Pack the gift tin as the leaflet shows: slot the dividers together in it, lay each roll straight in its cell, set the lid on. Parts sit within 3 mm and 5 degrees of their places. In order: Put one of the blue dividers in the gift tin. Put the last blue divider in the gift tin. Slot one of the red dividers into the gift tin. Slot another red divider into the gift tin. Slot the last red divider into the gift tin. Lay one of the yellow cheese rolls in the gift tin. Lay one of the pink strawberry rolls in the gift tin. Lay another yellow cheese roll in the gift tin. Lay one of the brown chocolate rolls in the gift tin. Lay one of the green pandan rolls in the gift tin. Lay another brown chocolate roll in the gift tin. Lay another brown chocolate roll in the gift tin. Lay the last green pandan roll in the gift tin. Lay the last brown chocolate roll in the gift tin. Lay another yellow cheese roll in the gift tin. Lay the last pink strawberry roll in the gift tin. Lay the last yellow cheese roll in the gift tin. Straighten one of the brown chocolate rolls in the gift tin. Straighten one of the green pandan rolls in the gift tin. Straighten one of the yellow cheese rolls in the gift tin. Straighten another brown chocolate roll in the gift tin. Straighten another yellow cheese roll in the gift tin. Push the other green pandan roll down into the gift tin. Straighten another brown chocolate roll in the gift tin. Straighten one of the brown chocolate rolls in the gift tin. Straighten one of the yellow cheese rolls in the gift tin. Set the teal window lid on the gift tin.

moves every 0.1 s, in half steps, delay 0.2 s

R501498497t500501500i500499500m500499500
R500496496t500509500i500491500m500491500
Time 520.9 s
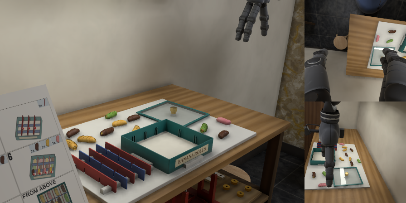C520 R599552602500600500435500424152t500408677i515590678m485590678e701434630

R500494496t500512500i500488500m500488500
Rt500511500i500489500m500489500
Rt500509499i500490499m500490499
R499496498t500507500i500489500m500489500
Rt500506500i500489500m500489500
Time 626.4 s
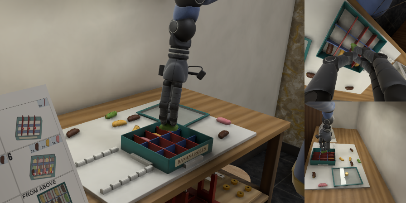C520 R517603506490598481472479406000t500496674i515505677m485504677e614483578

R460516451494546501500
R479512472496524502500
R493504489499508502500
hold
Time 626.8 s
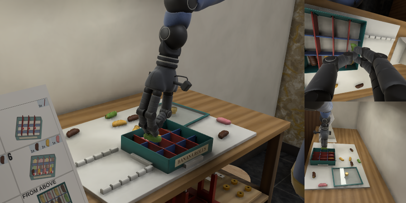C520 R507606494484597481436475427000t500496674i515505677m485504677e602489575

hold
hold
hold
hold
hold
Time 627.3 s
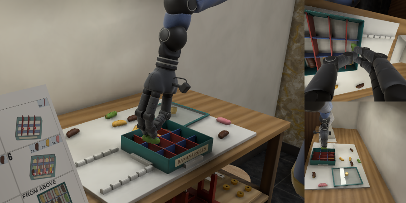C520 R506606493483597481435475428000t500496674i515505677m485504677e601491575

hold
R503524497
R503548497500502500500
R503558497e497540503
R501548498e497530500
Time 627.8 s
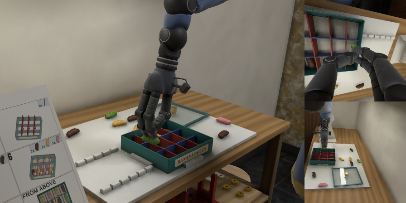C520 R506608493483597482435475428000t500496674i515505677m485504677e601492575

R501528496
hold
R500502497i500493497
hold
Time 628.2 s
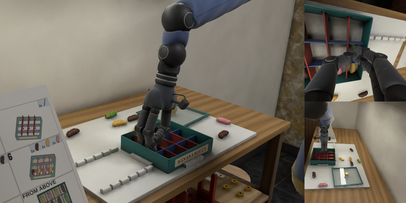C520 R507618493483597481435474429000t500496674i515504676m485504676e600498575

hold
Rt500505498i500495498m500496498
Rt500498500i500501500m500502500
Rt500491502i500507501m500508501
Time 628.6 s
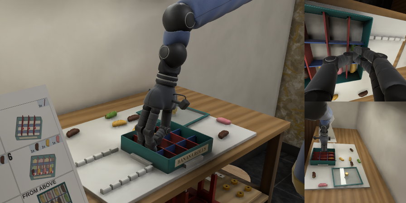C520 R507618493482597481435474429000t500496674i515504677m485504676e600498575

Rt500489503i500509502m500509502
Rt500487504i500510502m500511502
Rt500485504i500510502m500511503
Rt500484505i500511502m500512503
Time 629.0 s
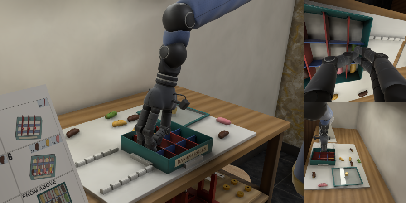C520 R507618493482597481435474429000t500495673i515507676m485506676e600498575

Rt500482506i500511503m500513504
Rt500481506i500512503m500514504
Rt500479507i500512504
Rt500478507i500512504m500515504
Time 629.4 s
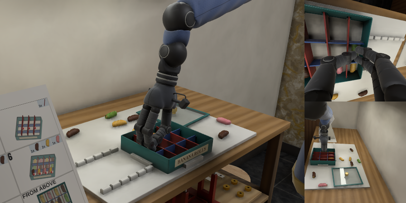C520 R507617493482597481435474429000t500493673i515509676m485508676e600498575

Rt500477507i500513504
Rt500476507i500513504m500515505
Rt500475508i500513504m500516505
R501506498t500474508i500513504
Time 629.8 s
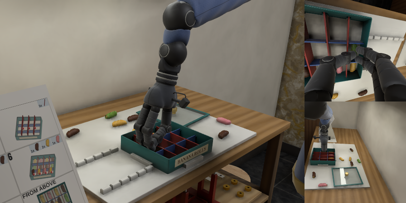C520 R507617493482597481435474429000t500491673i515511677m485510676e600498575

R501500498t500473509i500514505m500517506
R501500498t500473508
R503500497t500473507m500516505
R503500497t500473506i500512504m500516505
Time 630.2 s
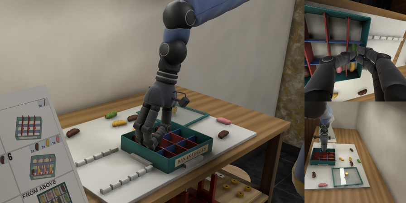C520 R506616493482597481435474429001t500489675i515513677m485512677e601497575

R503496497t500471505i500515503m500518504
R503490497t500471505m500518504
R503484500m500518503
R501476498
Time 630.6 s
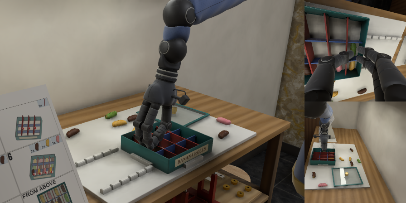C520 R506614493482597481435474429010t500483677i515516679m485515679e601496575

R501470498t500482503i500502500m500505501
R501476496t500512498i500492498m500490498
R501488496t500522496i500489497m500486497
Rt500522496m500488497
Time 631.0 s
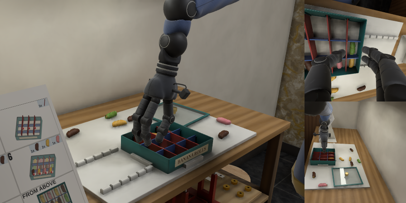C520 R506610494482597481435474429049t500458681i515528681m485531682e601493575

Rt500512497
R499498502500502500500
R496494520498514499500t500502499e515496504
R491492545498530499500i500499500
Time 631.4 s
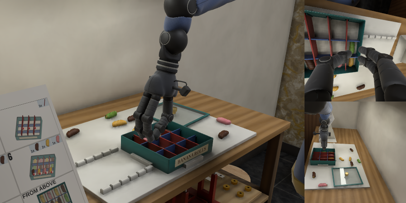C520 R507608493483597481435475429015t500480677i515518678m485518679e601493575

R484492575497550497500
R480496593498564496500
R477496603499574494500e531504510
R476498605499576494500e519502505
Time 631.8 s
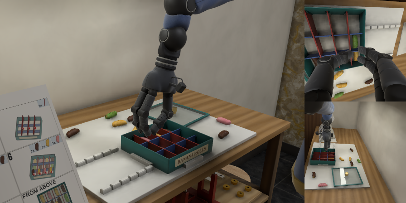C520 R505608503480597484421474444013t500482677i515517678m485517678e606492577

R476498605499576494500e515502504
R477498603501574493500
R476498605504576493500
R474496606504576493500
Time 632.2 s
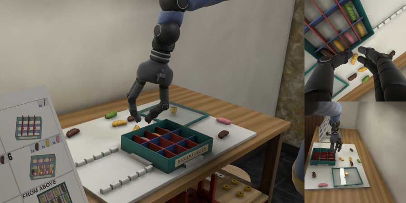C520 R500607525479597493403478493013t500482677i515517678m485517678e611493578

R474498603504574493500e471502491
R475500599505570491500e461502488
R479506579504556493500e459504487
R485512553504538495500e471512491
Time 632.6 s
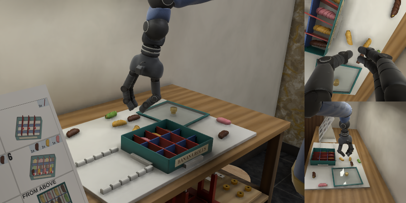C520 R495608548484599504412484545013t500482677i515517678m485517678e608494578

R494508526504520498500
hold
hold
hold
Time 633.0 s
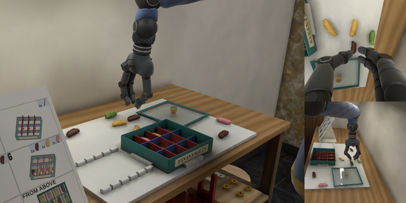C520 R492610561490599509429487569013t500482677i515517678m485517678e602494576

hold
hold
R498518499500502500500t500501499i500498499m500498499
R498538499500504500500t500506498i500495498m500495498
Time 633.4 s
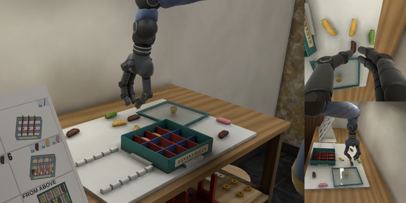C520 R492610561490599510429486569013t500482677i515517678m485517678e602495576

R500548497t500502499i500498499m500498499
R500540497500502500500t500505499i500496499m500495499
R500522497t500508497i500493498m500493498
Rt500510496i500492497m500492497
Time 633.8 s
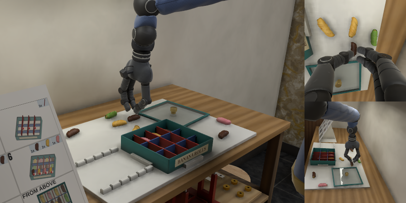C520 R492617561490599510430486570006t500485675i515514677m485514677e601499576

R501498498t500497502i500502502m500502502
Rt500496502i500503501m500502501
Rt500500501i500500501m500499500
Rt500509496i500493497m500493497
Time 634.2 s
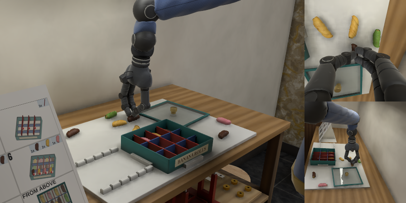C520 R492620561490599510431486571000t500492673i515508675m485509676e601501576

Rt500510496i500492497m500492497
Rt500508497
Rt500506498i500495499m500495499
hold
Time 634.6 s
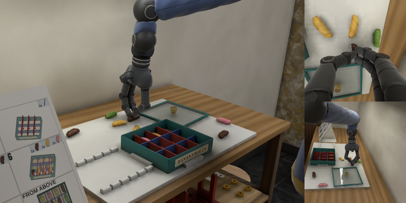C520 R492620562490599510431486571000t500493673i515507675m485507676e601501576

Rt500505498i500495499m500495499
Rt500505498i500495498m500495498
Ri500495498m500495498
Rt500506498i500495498m500495498
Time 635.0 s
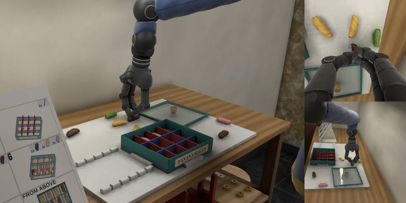C520 R492620562490599510431486571000t500496673i515505676m485505676e601501576

hold
hold
R500472497500492500500i500494498m500494498
R502444491501482498500t500506497e509462502
R511422468501458498500e517448504
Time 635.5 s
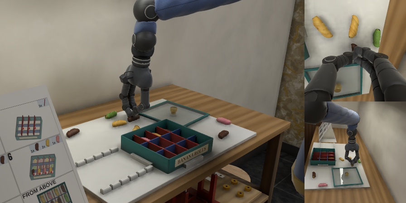C520 R492620561490599510430486570000t500496673i515505676m485505676e601501576

R523422438501436498500t500507497e525446505
R533440413501424498500m500494497e525460505
R541470394500420497500e520474504
R542488384498418496500i500494497m500493497
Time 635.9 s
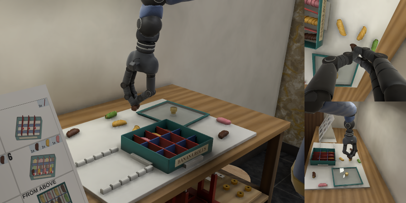C520 R495605553488599507411486542000t500496673i515505676m485504676e605491576

R543496382498418496500
R544500381498420496500e493494496
R543498382498420496500e488490495
R543500382498420496500e476492491
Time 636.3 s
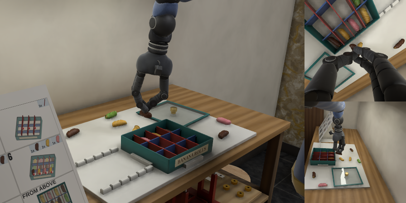C520 R504603530487599500402487486000t500496674i515504676m485504676e607487577

R541504388498424496500
R531512412498440496500
R520518441498460496500
R510514469497480497500
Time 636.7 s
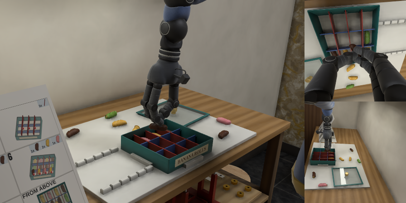C520 R512604507491599495424489436000t500496674i515504676m485504676e602484575

hold
R501498496
hold
hold
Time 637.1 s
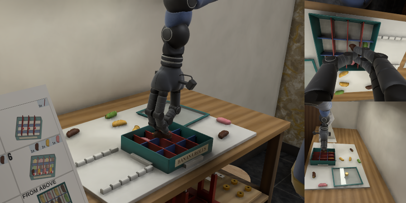C520 R514606502493599492432489427000t500496674i515504676m485504676e599486574

hold
R482488509500502500500
R459480521500504500500e493486496
R430480538500506500500e479486491
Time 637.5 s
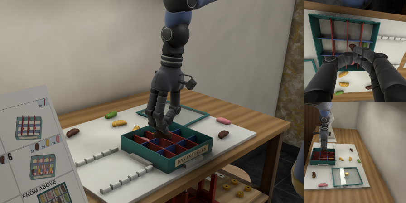C520 R514606501493599492432489427000t500496674i515504676m485504676e599486574

R408488548499508502500e469496487
R397494555499510502500
R395498558500512503500
R400516555500510503500
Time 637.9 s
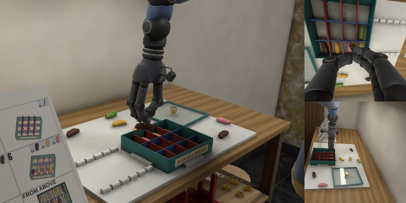C520 R499603510492599491429488431000t500496674i515504676m485504676e594484572

R412532547499510504500e457530483
R443546531502508504500
R471546513502506504500
R492530504
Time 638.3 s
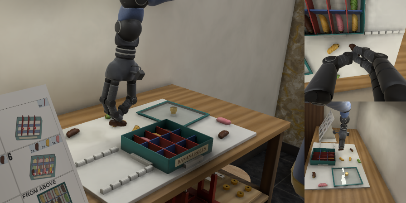C520 R479608521491599490424487436000t500496674i515504676m485504676e584487568

R498510499
hold
R501498496
R500502497
